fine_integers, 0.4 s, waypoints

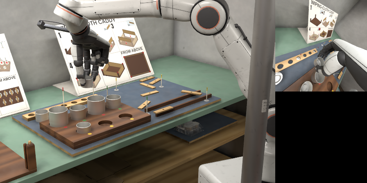R 528 448 941, 0 0 -100, 79 -61 0, 36, tips 22 37 177, 34 94 178, 9 95 178, -14 58 84, -30 58 76. Base. Camera -908 773 1413, 89 -32 -34, -34 -94 -1
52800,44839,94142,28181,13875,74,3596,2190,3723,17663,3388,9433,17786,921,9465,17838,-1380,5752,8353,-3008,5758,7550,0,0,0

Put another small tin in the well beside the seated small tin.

44136,44065,93297,25759,17991,21,2119,2258,4744,17470,3339,9094,17721,904,8773,17631,-1406,5969,7999,-3020,5874,7259,4,3,-1
